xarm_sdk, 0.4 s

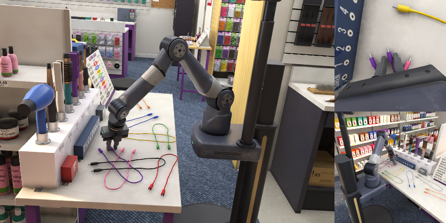R 549 183 15, 17 -30 -94, -87 -50 0, 22. Base. Camera 350 1421 661, -3 -94 -35, -100 0 7
arm.set_servo_cartesian([549.1, 182.9, 14.7, 180.0, -19.9, -59.9])
arm.set_gripper_position(170)
base.move(0.0, 0.0, 0.0)

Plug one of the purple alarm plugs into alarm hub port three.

arm.set_servo_cartesian([548.8, 182.7, 13.9, 180.2, -19.5, -60.0])
arm.set_gripper_position(0)
